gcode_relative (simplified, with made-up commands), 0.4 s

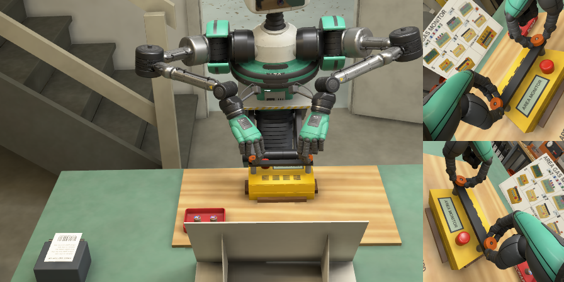R 536 -85 132, 0 1 -100, 80 60 1, 18, tips 14 31 124, 25 64 125, 7 64 125, -9 40 59, -21 39 54. L 536 84 134, 0 1 -100, -89 45 1, 18, tips 18 -30 124, 24 -62 124, 6 -63 125, -10 -40 59, -21 -40 53. Base. Camera 2077 -63 1151, -85 -8 -53, -6 100 -6

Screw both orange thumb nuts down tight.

T1 G91 G1 X0.3 Y0.8 Z-1.3 A0.0 B0.5 C-38.1 S3.4
T1 M100 (thumb) 1.6 -0.3 -0.3
T1 M100 (ring) -0.9 1.7 -2.9
T1 M100 (little) -0.4 1.1 -1.2
T2 G91 G1 X-0.4 Y-0.1 Z-0.1 A-0.3 B0.4 C-38.5 S3.2
T2 M100 (thumb) -2.4 -0.4 0.1
T2 M100 (ring) -0.9 -1.6 -2.1
T2 M100 (little) -0.3 -0.8 -1.2
